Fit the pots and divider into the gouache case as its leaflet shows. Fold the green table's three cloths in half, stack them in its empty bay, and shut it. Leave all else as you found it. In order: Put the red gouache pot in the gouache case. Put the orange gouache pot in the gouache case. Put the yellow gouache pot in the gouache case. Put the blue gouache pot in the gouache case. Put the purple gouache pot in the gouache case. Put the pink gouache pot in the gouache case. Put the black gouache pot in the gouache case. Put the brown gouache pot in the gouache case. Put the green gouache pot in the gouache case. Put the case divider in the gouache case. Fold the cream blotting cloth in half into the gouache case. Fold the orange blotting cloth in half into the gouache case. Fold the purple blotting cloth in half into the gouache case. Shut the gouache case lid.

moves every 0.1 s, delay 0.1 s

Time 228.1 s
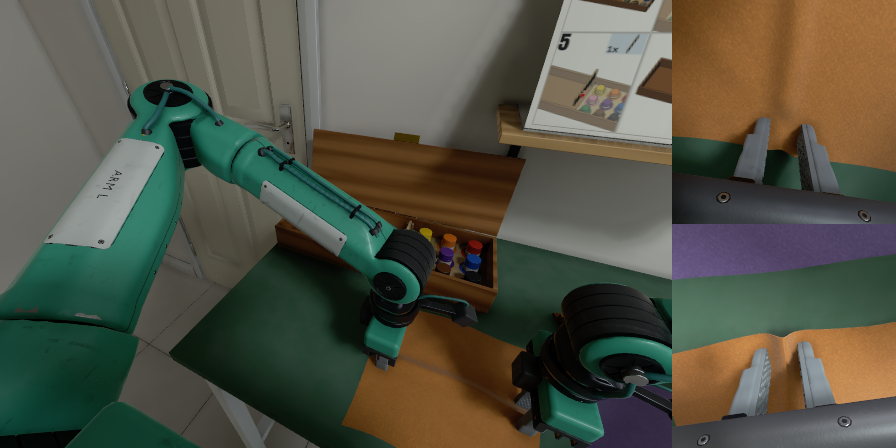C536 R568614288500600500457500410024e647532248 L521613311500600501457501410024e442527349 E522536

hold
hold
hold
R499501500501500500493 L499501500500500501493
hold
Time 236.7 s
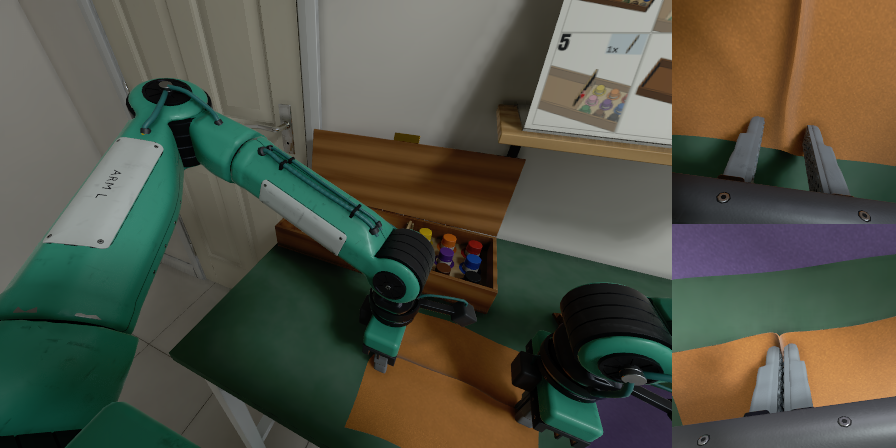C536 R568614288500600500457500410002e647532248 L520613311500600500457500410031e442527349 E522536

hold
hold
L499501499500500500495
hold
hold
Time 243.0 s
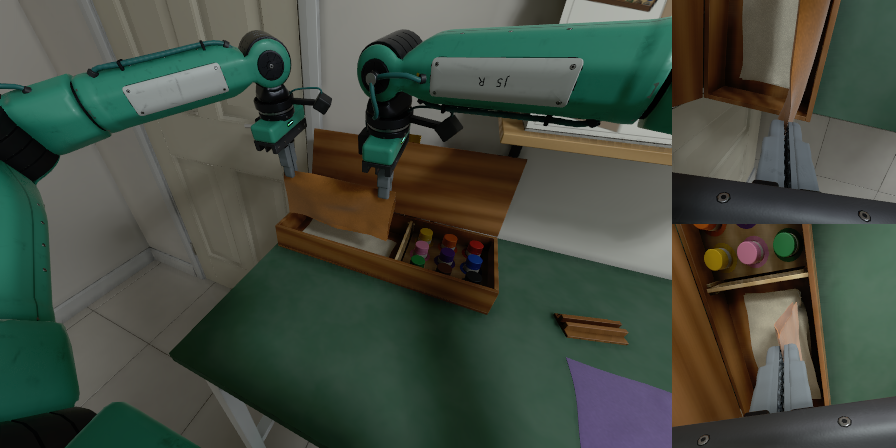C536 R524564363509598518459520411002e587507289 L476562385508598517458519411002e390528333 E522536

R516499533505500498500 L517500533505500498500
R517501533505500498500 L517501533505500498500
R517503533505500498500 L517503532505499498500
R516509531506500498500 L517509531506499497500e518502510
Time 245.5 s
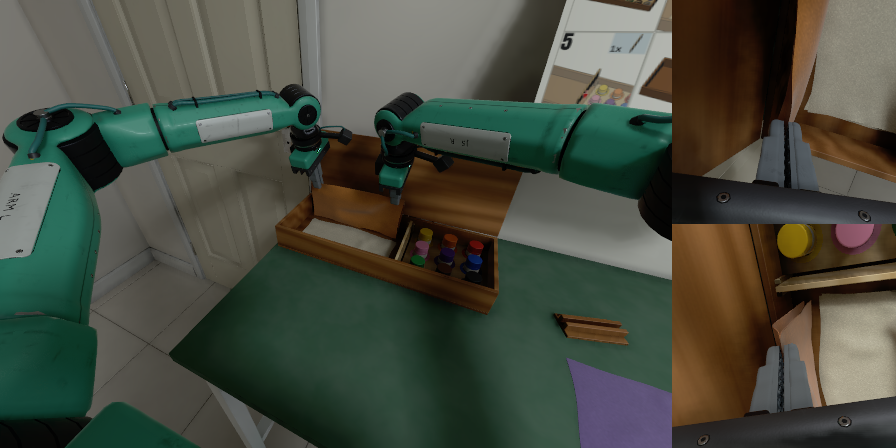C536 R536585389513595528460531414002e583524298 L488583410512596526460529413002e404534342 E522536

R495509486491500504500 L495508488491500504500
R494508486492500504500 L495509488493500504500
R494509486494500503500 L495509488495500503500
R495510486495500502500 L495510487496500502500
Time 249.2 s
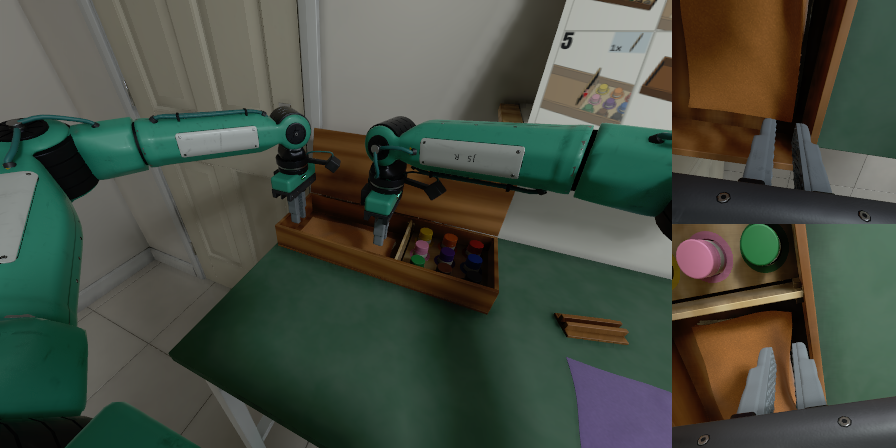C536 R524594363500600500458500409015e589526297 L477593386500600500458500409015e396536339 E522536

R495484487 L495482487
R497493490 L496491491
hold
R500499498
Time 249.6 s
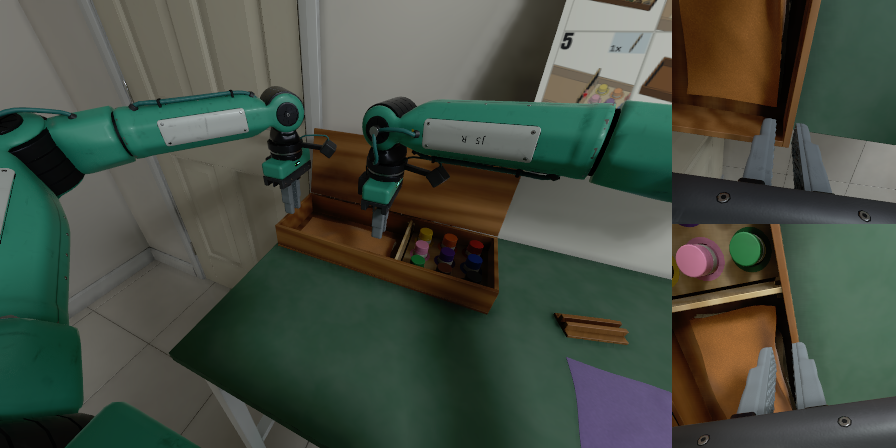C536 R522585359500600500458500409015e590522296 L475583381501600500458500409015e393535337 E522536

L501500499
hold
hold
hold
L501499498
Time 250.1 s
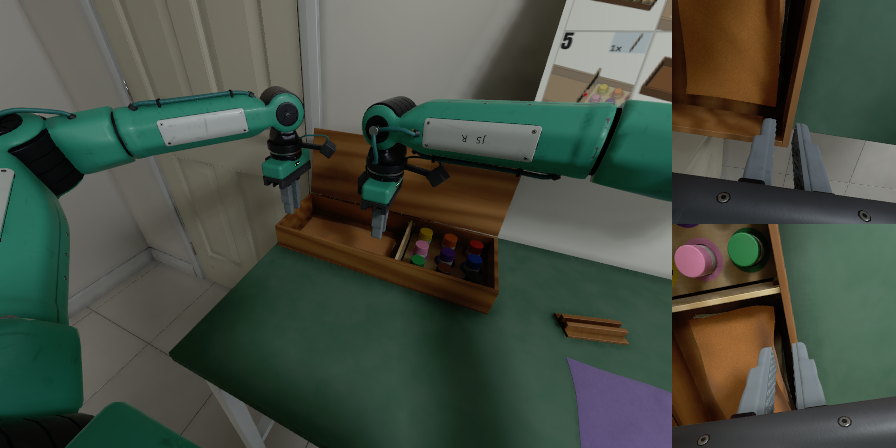C536 R522585359500600500458500409015e590522295 L475584381500600499458500409015e393535337 E522536

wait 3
E492501
E470504
R501499499 E438509
E403514
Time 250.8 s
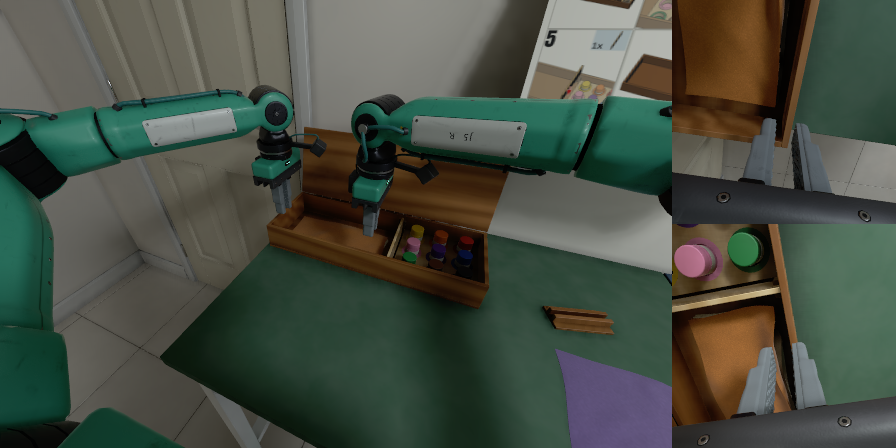C537 R514585360500600500463500407015e585522301 L466583379500600499464500407015e387534330 E519536

E376518
E360520
E359520
E373518
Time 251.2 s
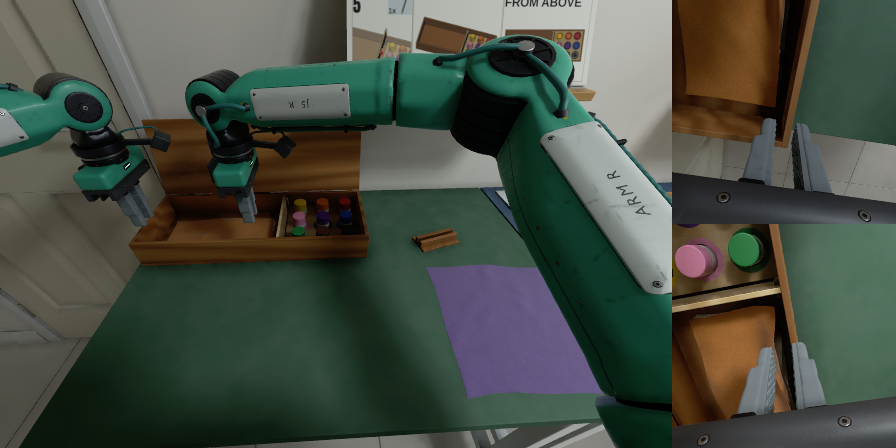C541 R448583351500600500513500401015e540520334 L397582344501600500513500401015e351533263 E490541

E401514
E438508
hold
hold
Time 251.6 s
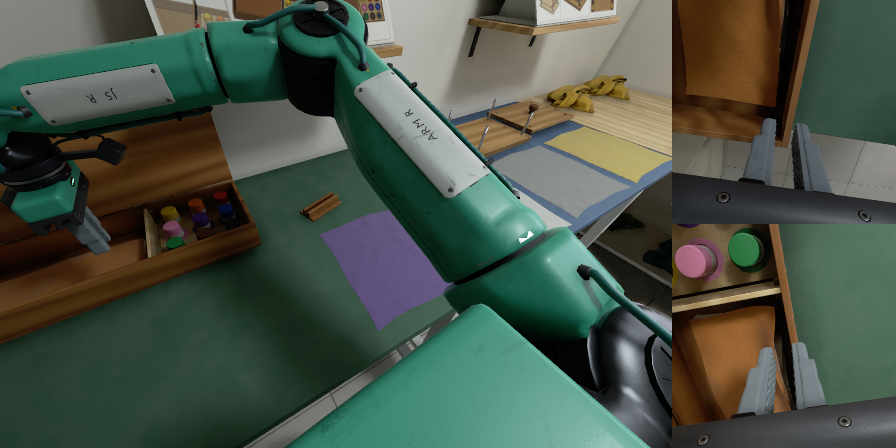C544 R404582321500600500551500414015e495519341 L359581295501600500551500414015e350532202 E466544

hold
hold
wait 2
R511500500500500500529 L511499500500500501531
R521500501e516494509 L521499501e501495505
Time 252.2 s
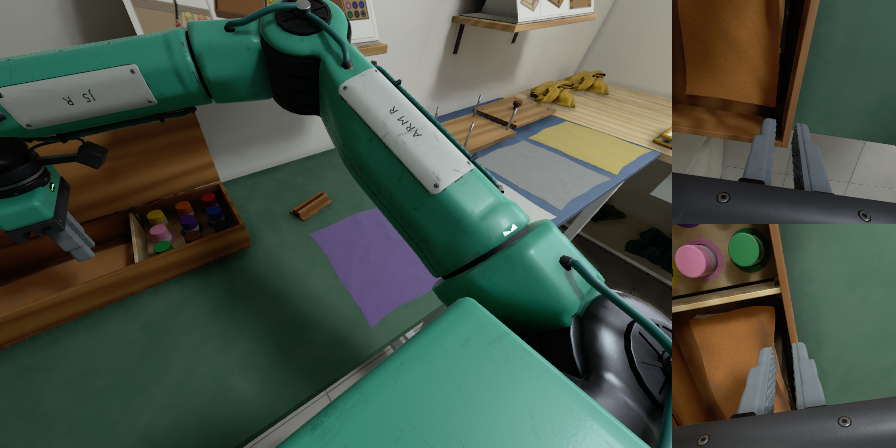C544 R402582319500600500553500415015e492519341 L358581291501600500553500415015e351532199 E465544

R534500502 L535500502e502493508
R543500503 L543500503e502494511
R548502503 L547501503e502495514
R547502503 L547501503500501499500e503494517
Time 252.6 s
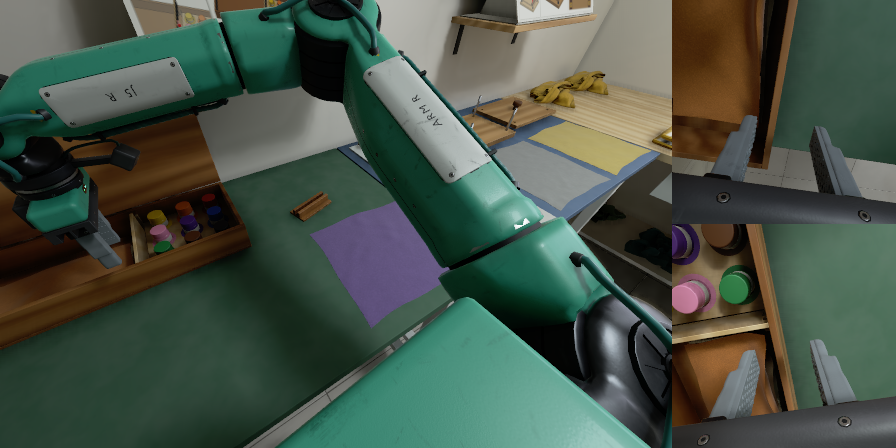C544 R414583320500600500553500415044e503516347 L370582292500600500553500415046e351529201 E465544

R547502502 L547502503e503495518
R547501502500501500500 L547501503e505493521
R548501503 L547501503e506492523
R548501503 L547501503e507492525
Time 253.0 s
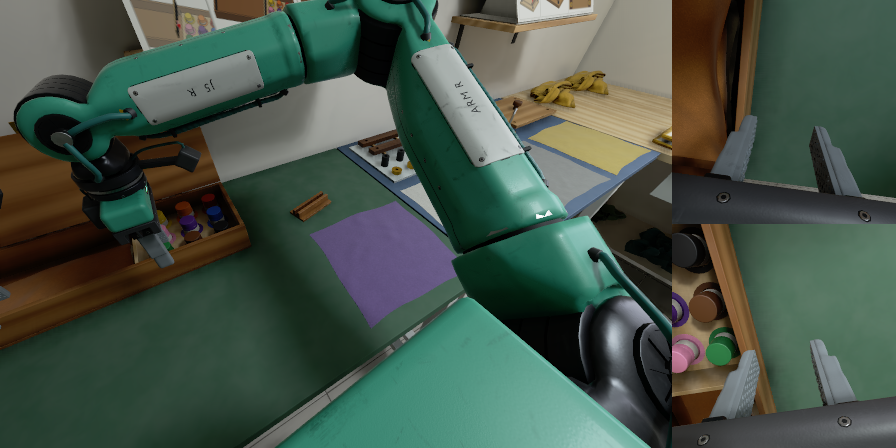C544 R433584321500600500553501415044e519513353 L389583294500600500553500415046e353526208 E465544

R547501503 L547501503e507492526
R547502503 L547501503500501500500e509492529
R547502503 L547502503e511490530
R547502504 L547502503
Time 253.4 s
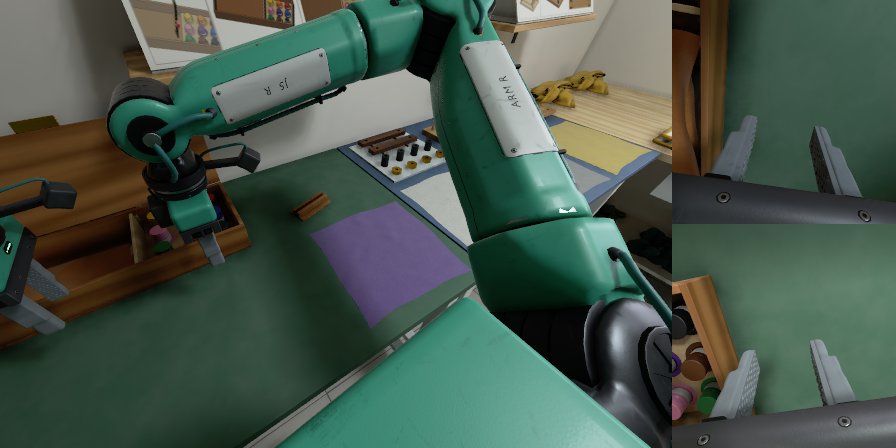C544 R453585322499600500552501415044e537513358 L408583295499600500552500415046e356522219 E465544

R547502506500501499500 L546501506500500499500
R546503509 L545502509
R545503512e549510500 L544503512500501499500e520493538
R544503515e551512497 L543503515e523492539
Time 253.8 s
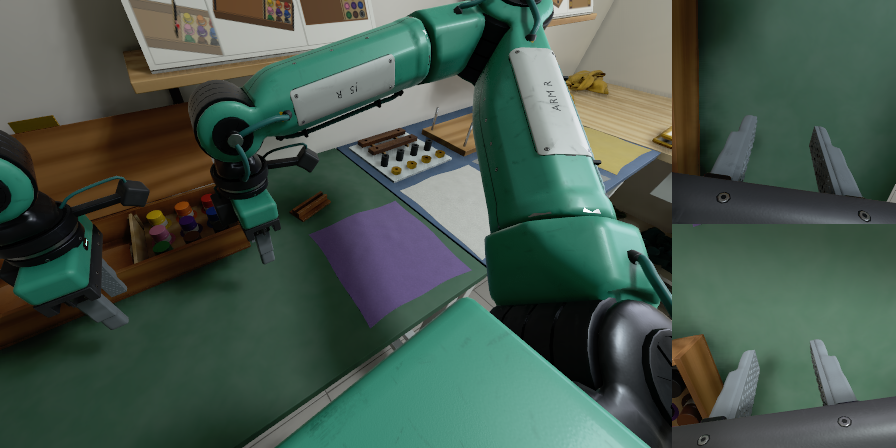C544 R472586325500600500552500414044e557516360 L427585298500600500552500415046e362519233 E465544

R544502516500501500500e551515495 L543503516e525494539
R543503517e551518494 L543503516e526497538
R543503517e550520491 L543503516e528498537
R543503516e549522488 L542503516e530499536
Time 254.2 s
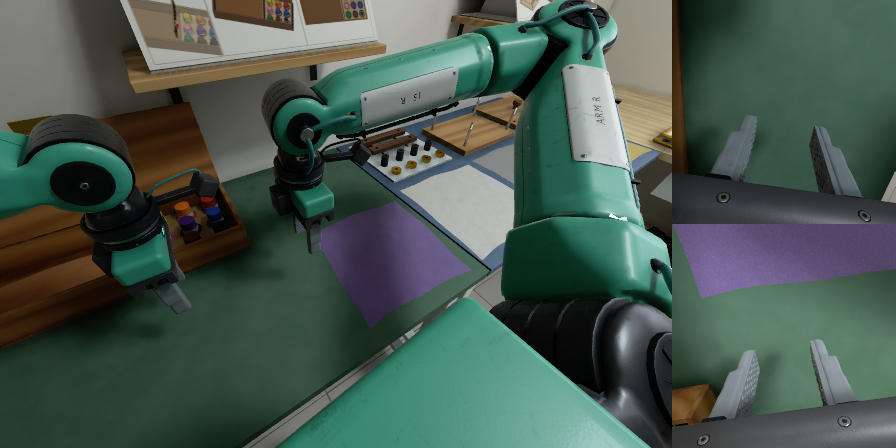C544 R490588332499600500551500414044e578522357 L444586305500600500551500414046e372516249 E465544

R543503516e548524485 L542503516500501500500e531500534
R543503516e547526482 L542503516e532501532
R543503516500501499500e545527479 L542503516e533501530
R542503516 L542503516e534502529
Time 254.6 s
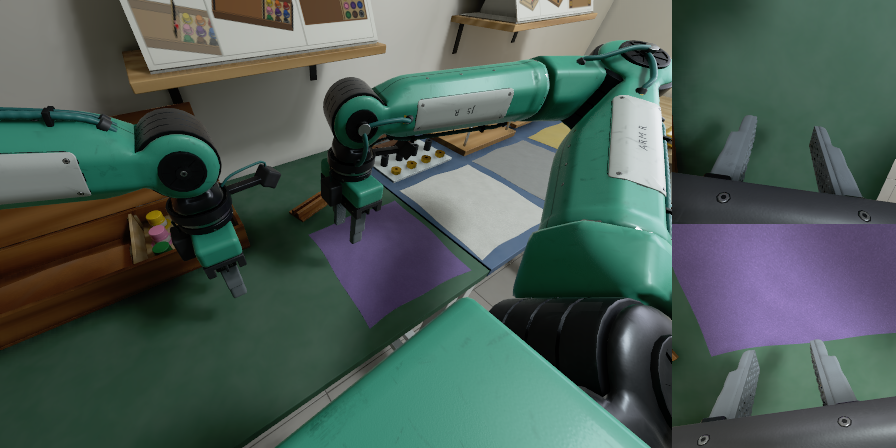C544 R508589339499600500551500414044e600532351 L462588312499600499551500414046e385515263 E465544

R542503516 L542503516501501499500e535503527
R542503516 L542503516
R542504516501501500500 L541504516
R542506516 L541506516
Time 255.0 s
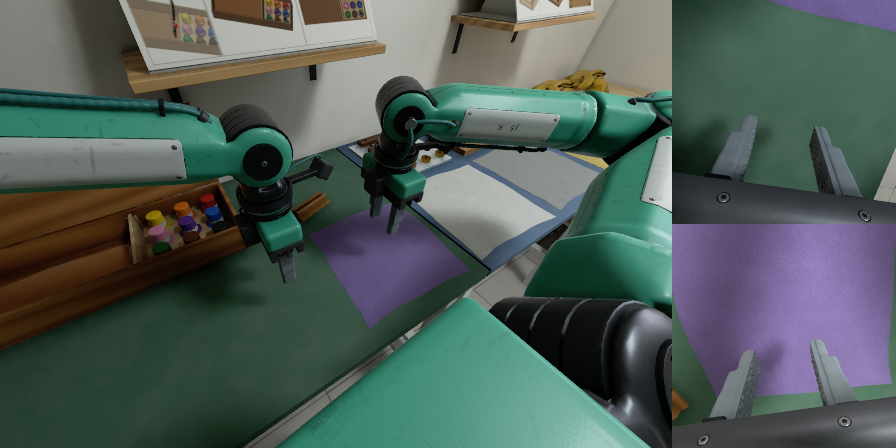C544 R525591346500600500550500414044e617545340 L480590319500600500550500413046e400516275 E465544

R540511517 L539511517e537509521
R537517518 L536517517e538512520
R533523518 L532523517e535517519
R528527516 L528526516e531520517
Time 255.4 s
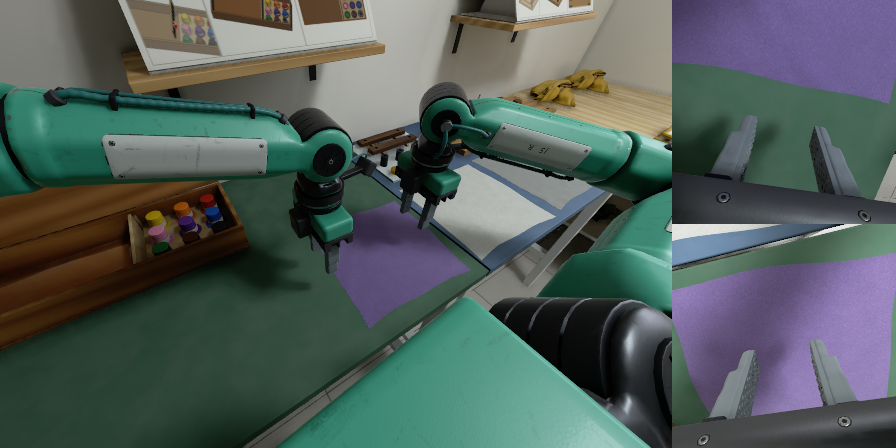C544 R542596353499600500550500413044e629559327 L496594327500600500550500413046e415519284 E465544

R517526509 L517525510e521517512
R506522503 L507522502
R500512499 L500513499
hold
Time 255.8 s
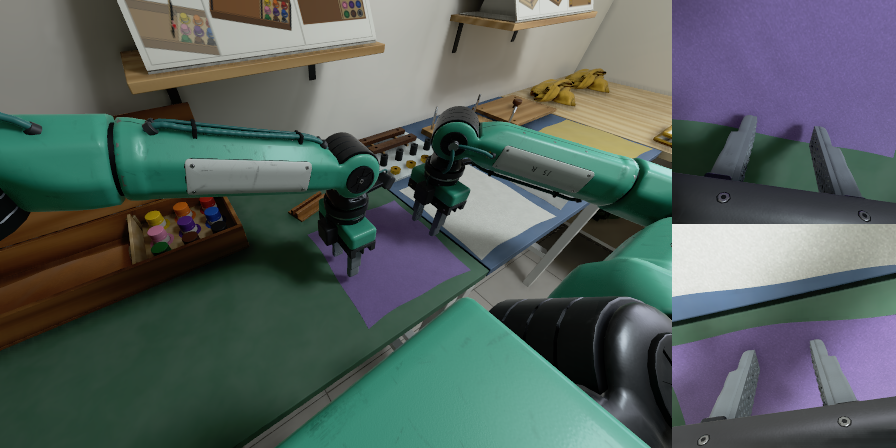C544 R550606358499600500550500413044e633564320 L503604332500600500550500413046e424526289 E465544

hold
R500499499
hold
hold
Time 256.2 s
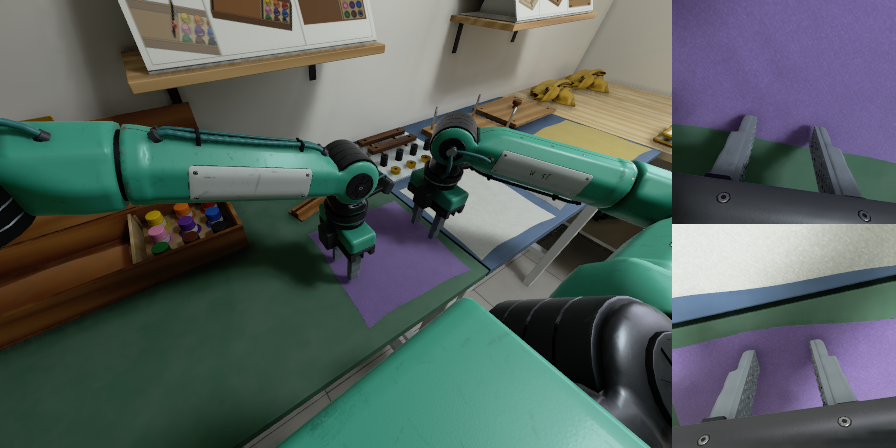C544 R550608358499600500550500413044e634564320 L504606332500600500550500413046e424527289 E465544

R499499499 L499499498
R498499498 L498499498
R498499498
hold
hold
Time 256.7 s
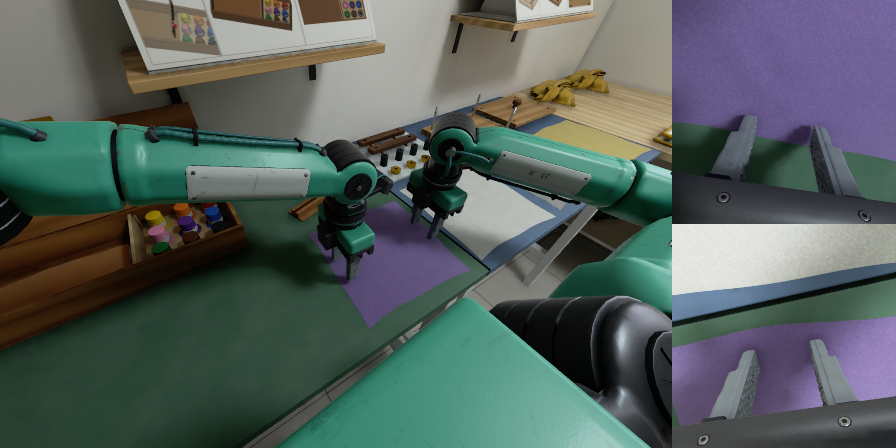C544 R549608358500600500550500413044e633564320 L503606332500600500550500413046e424527289 E465544

R500502499
R500505499
R500506498 L499499499
R500504498
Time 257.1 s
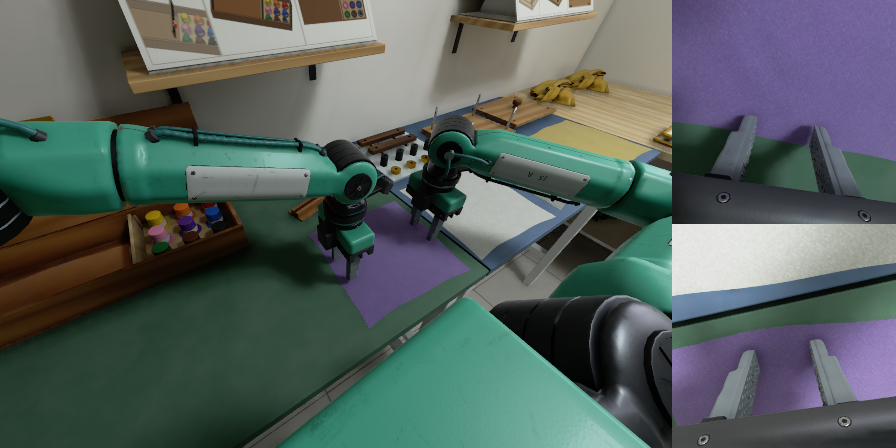C544 R549610358500600500550500413044e634564320 L503606331500600500550500413046e424527289 E465544

R500502499
R500501499
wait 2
R500500499500500500495
hold
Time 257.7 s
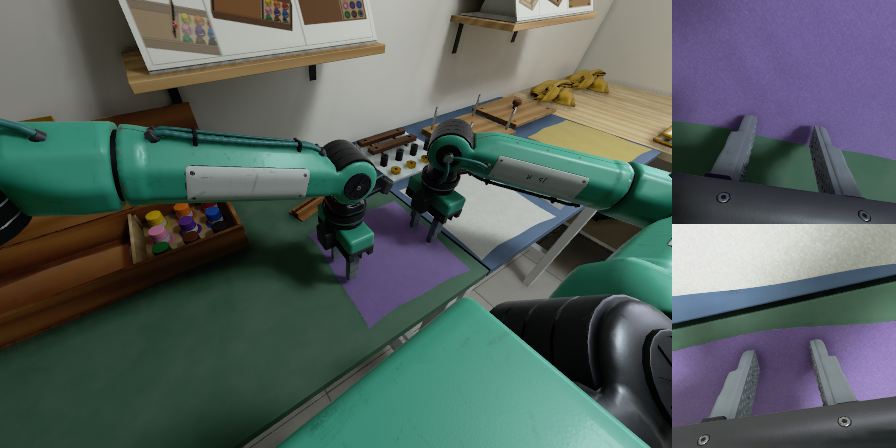C544 R549611358500600500550500413044e634564320 L503606332500600500550500413046e424527289 E465544

hold
hold
R500500499501500500494
hold
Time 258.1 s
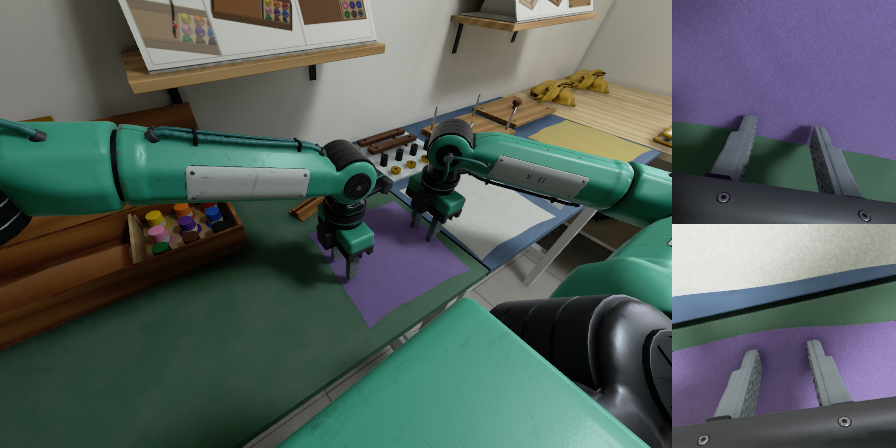C544 R549611358500600500550500413039e634564320 L503606332500600500550500413046e424527289 E465544

hold
R499500500500500500500
R499500500500500500495
hold
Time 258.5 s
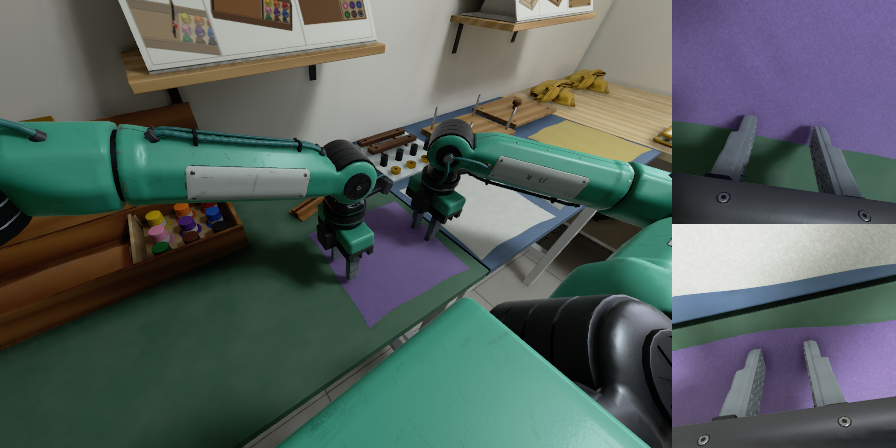C544 R549611358500600500550500413034e634564320 L503606332500600500550500413046e424527289 E465544

R500500499
hold
R500500499500500500495
hold
hold
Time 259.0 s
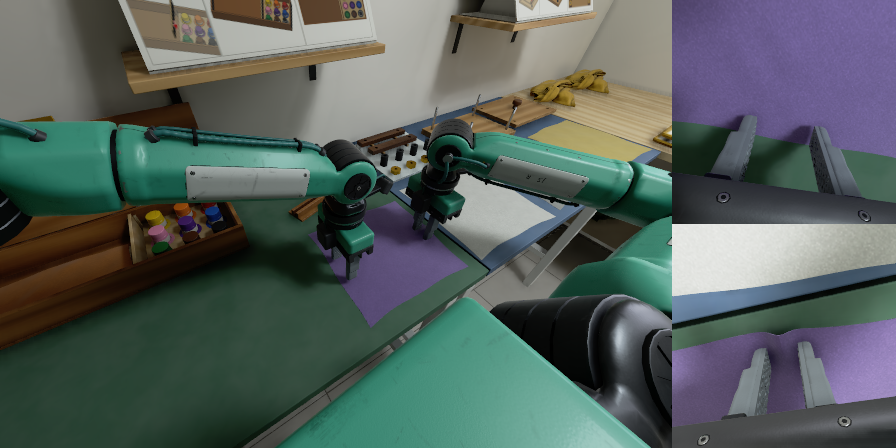C544 R549611358500600500550500413024e634564320 L503606332500600500550500413046e424527289 E465544

hold
R500500499501500500494
hold
hold
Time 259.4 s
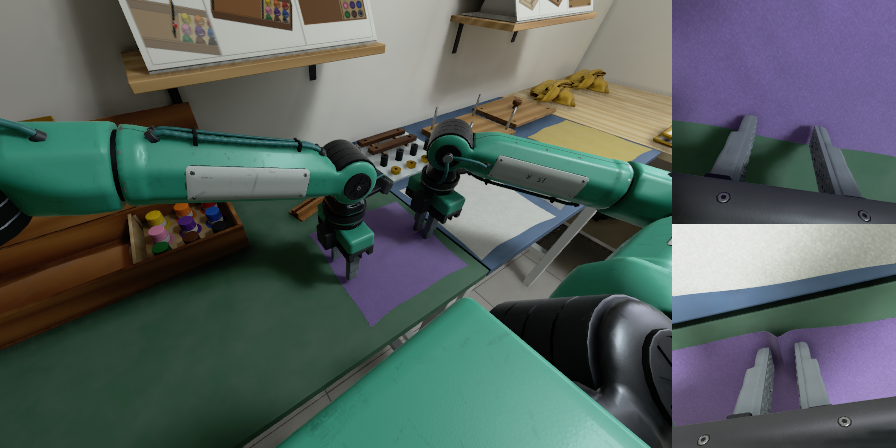C544 R549611358500600500550500413019e634564320 L503606332500600500550500413046e424527289 E465544

hold
R500500499500500500494
hold
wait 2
R500500499500500500495
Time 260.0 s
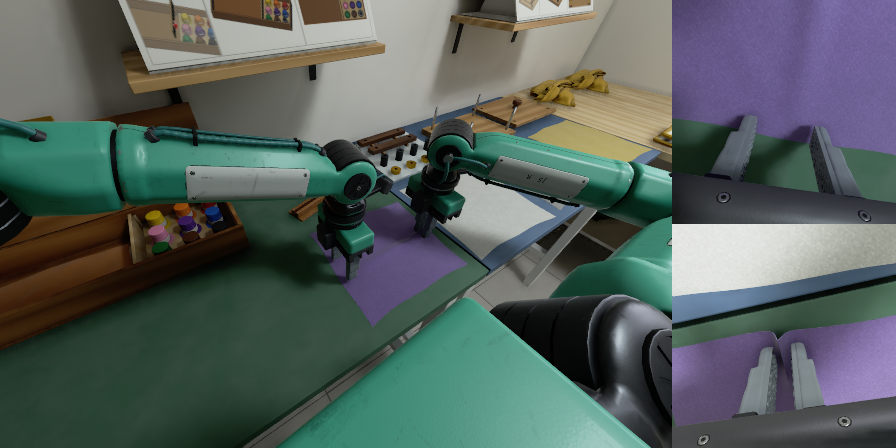C544 R549611358500600500550500413013e634564320 L503606332500600500550500413046e424527289 E465544

hold
hold
hold
R500500499500500500495
hold
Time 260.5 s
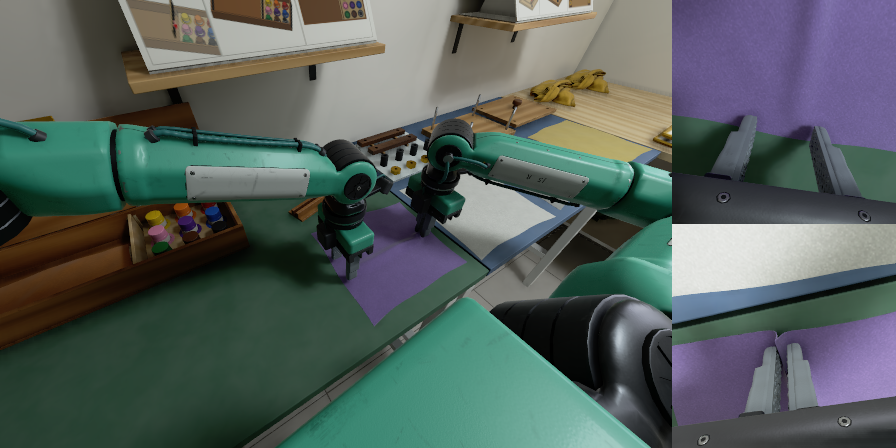C544 R549611358500600500550500413007e634564320 L503606332500600500550500413046e424527289 E465544

hold
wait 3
L503502502500500500506
L505506505
L504508503
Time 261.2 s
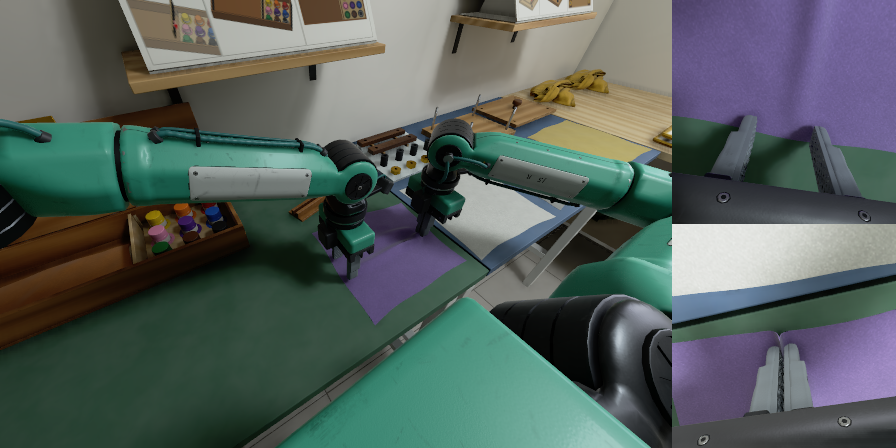C544 R549611358500600500550500413002e634564320 L504607333500600500550500413052e424527290 E465544

L501507500
L500505499
L500503499
L500501499
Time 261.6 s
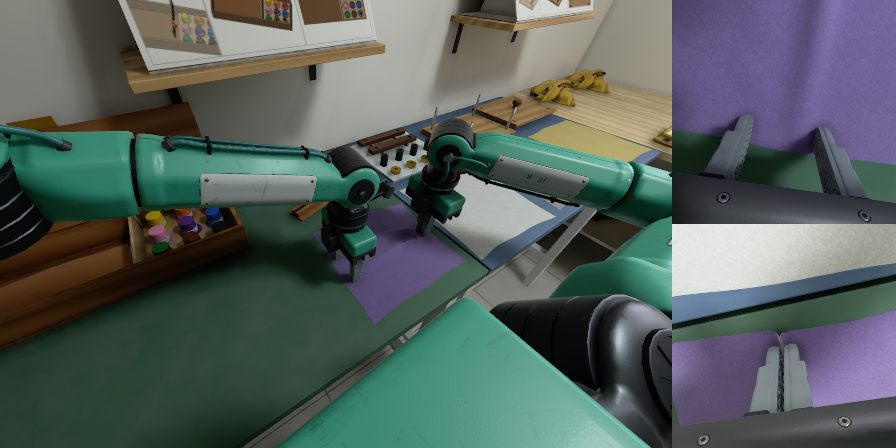C544 R549611358500600500550500413002e634564320 L505610333500600500550500413052e426530290 E465544

L500501499
hold
hold
L500501499500500500495
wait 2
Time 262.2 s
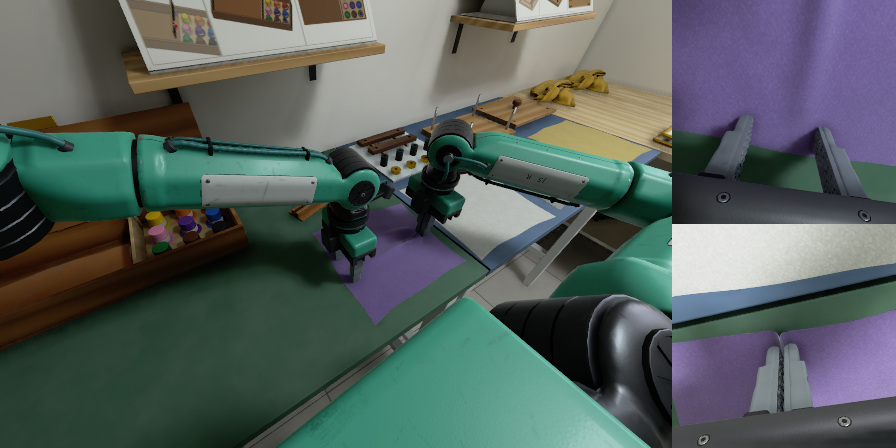C544 R549611358500600500550500413002e634564320 L504610333500600500550500413051e426530291 E465544

hold
L500501499500501500494
hold
hold
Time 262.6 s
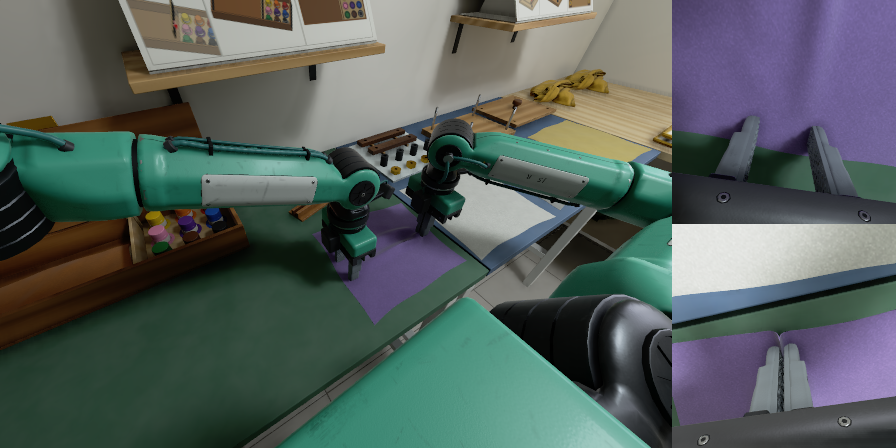C544 R549611358500600500550500413002e634564320 L504610333500600500550501413042e426530291 E465544

hold
L500501499499500499495
hold
hold
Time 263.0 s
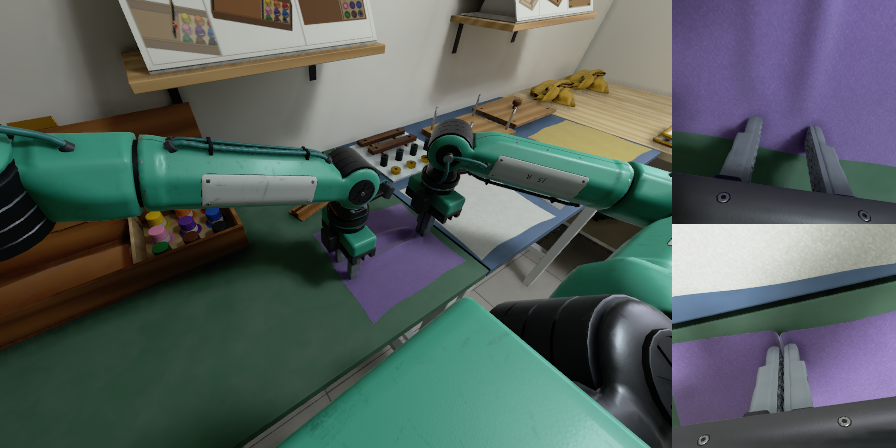C544 R549611358499600500550500413002e634564320 L504610334500600500550500413037e426530291 E465544

L500501498500500500500
L500501498500500500495
hold
hold
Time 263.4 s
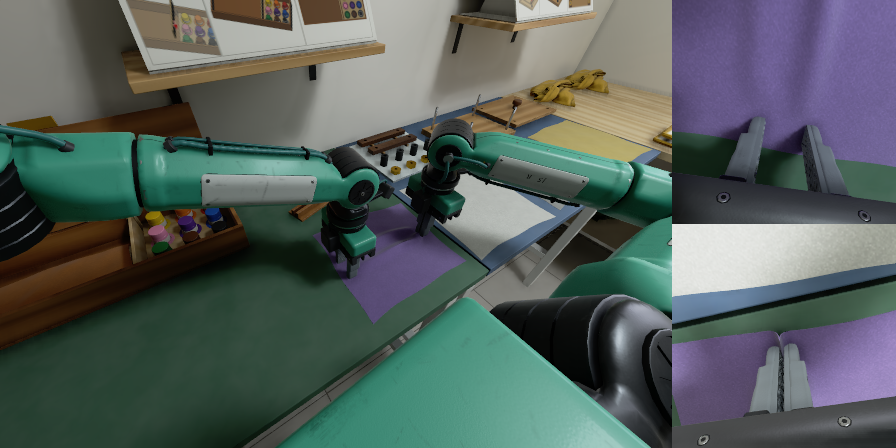C544 R549611358499600500550500413002e634564320 L504610334500600500550500413032e426530291 E465544

hold
L501501498500500500494
hold
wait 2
L500501498500500499495
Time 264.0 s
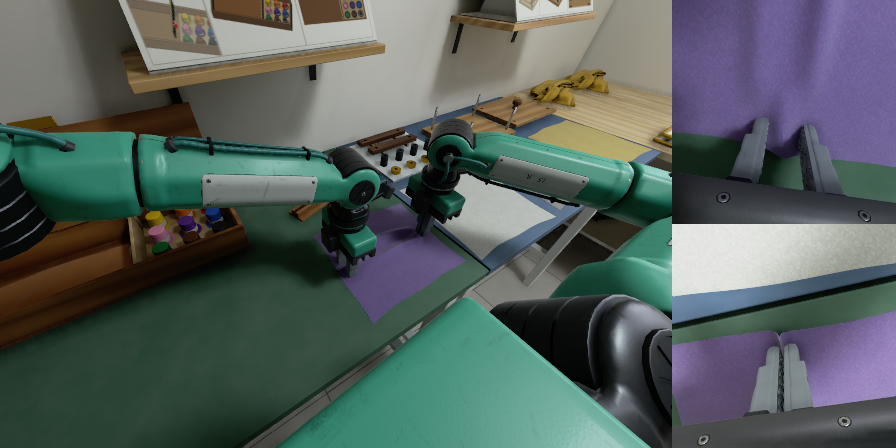C544 R549611358500600500550500413002e634564320 L504610334499600500550501413027e426530291 E465544

hold
hold
hold
L500501498499500500494
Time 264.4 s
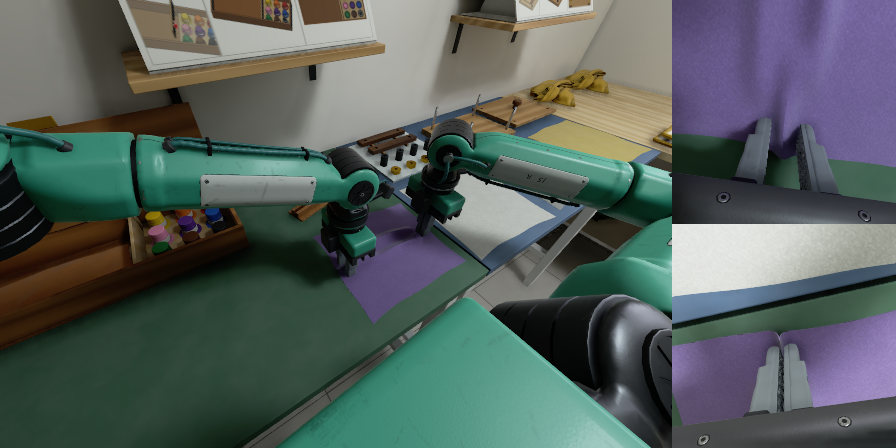C544 R549611358499600500550500413002e634564320 L504610334500600501550500413022e426530291 E465544

hold
hold
hold
L500501498500500500495
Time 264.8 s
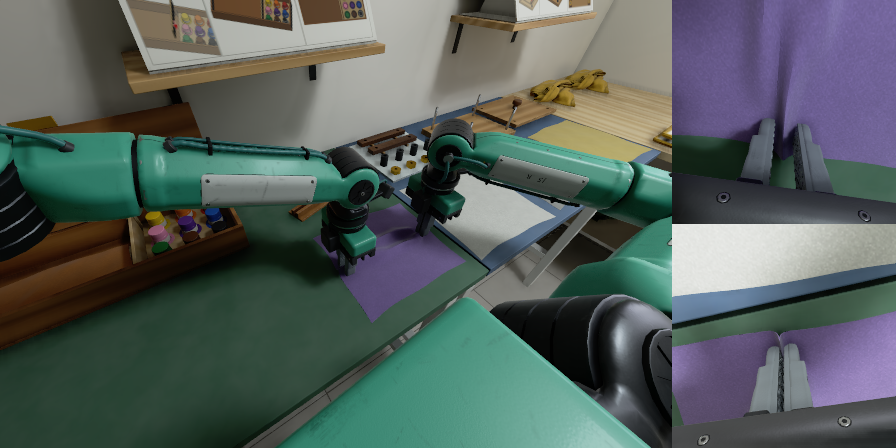C544 R549611358499600500550500413002e634564320 L504610333500600500550500413017e426530291 E465544

hold
hold
hold
L500501498500500500495
hold
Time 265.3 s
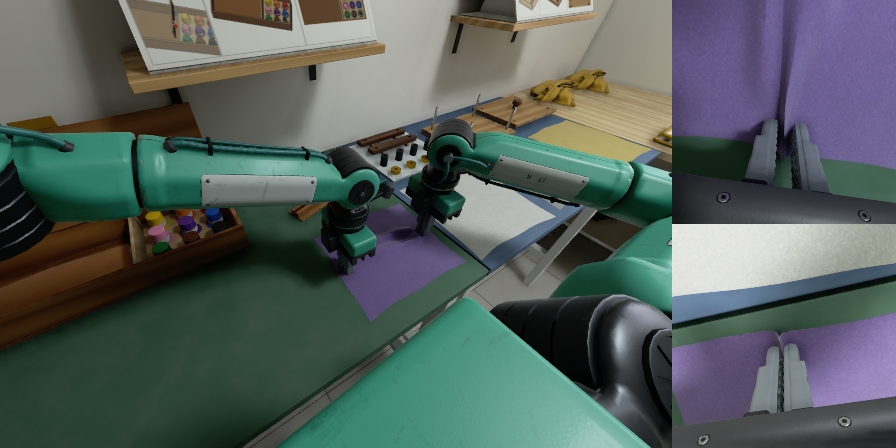C544 R549611358499600500550500413002e634564320 L504610333500600500550500413013e426530291 E465544

hold
hold
L500501498500500500495
hold
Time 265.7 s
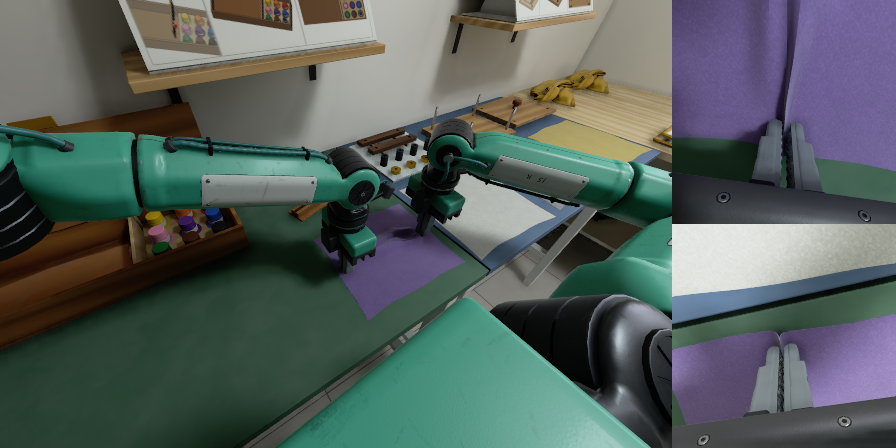C544 R549611358499600500550500413002e634564320 L504610333500600500550500413002e426530291 E465544

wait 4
E507499
E529496
E562492
E597487
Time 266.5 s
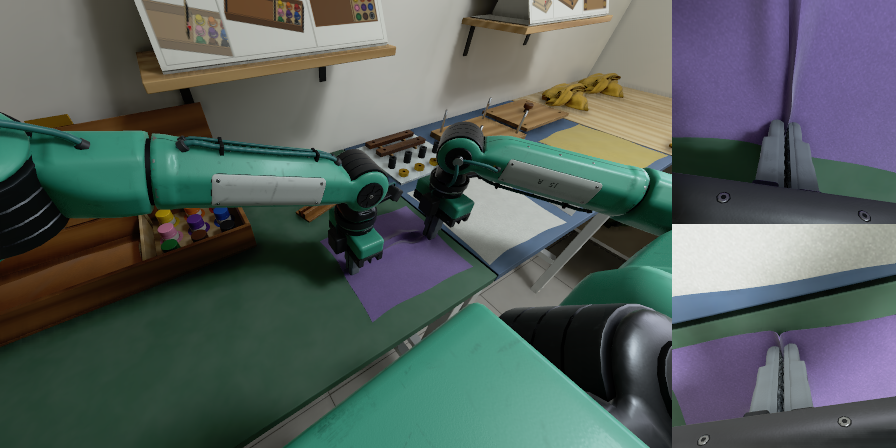C544 R556611355499600500545500411002e639564312 L510610333500600501545501411002e429530295 E468543

E625483
E640480
E641480
E626482
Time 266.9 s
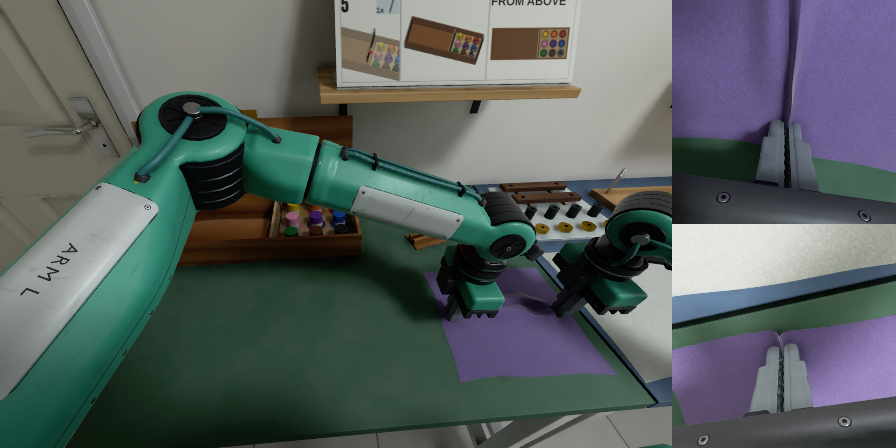C539 R610613311500600500496500400002e662566234 L559612314500600501496501400002e470531320 E497539

L499501499499500500500 E599486
E562491
L499501499
hold
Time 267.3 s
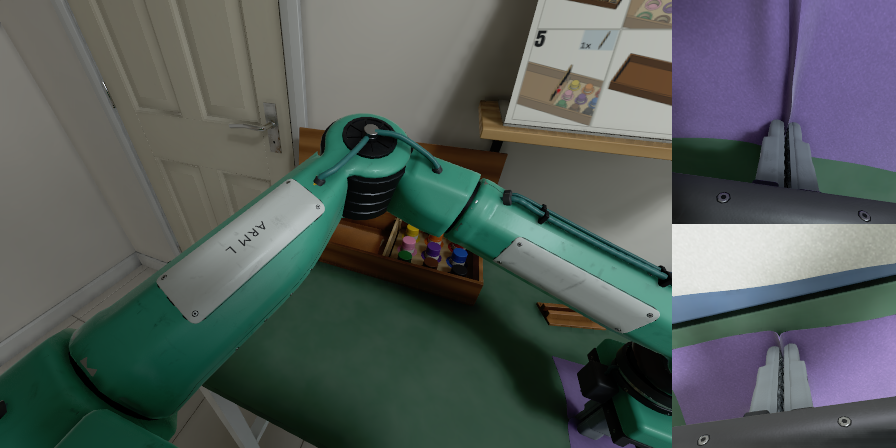C536 R634614260500600500456500410002e651567169 L588613283500600500457500410002e509533324 E521536

hold
hold
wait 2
R499493499 L499493499
R499484499 L499484499e498491498
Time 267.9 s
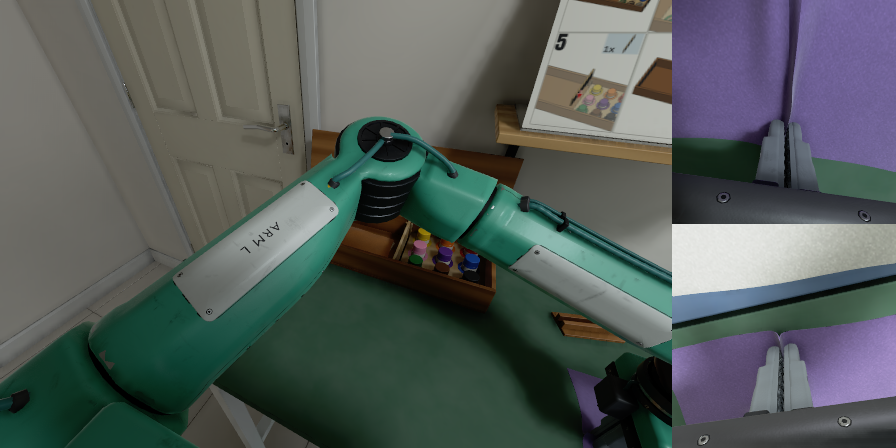C536 R635614257500600500454500411002e649567166 L590613281500600500455500411002e511533324 E522536

R498472500 L499472500e496484497
R498464500 L498464500
R497461501 L497461501
R494462502 L495462502
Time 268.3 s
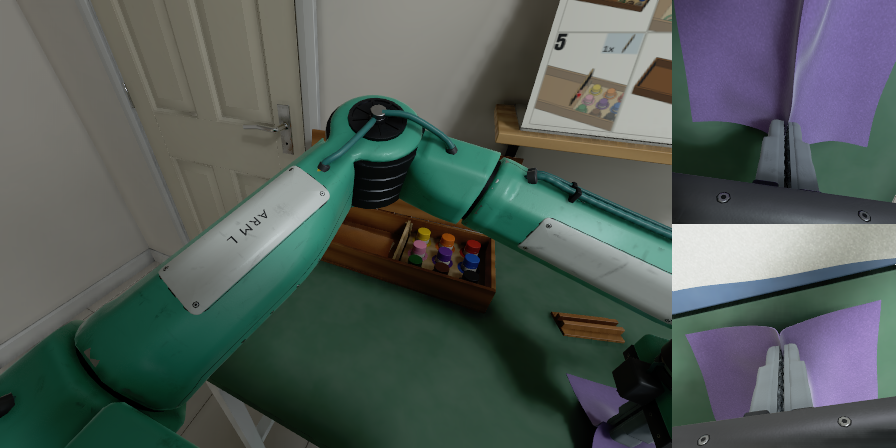C536 R634602257500600501454501411002e650566167 L589601281500600500455500411002e509527323 E522536

R487466506 L489466505
R480471510 L481470509e482483507
R472479514 L473478513e475484512
R468485516 L468485515
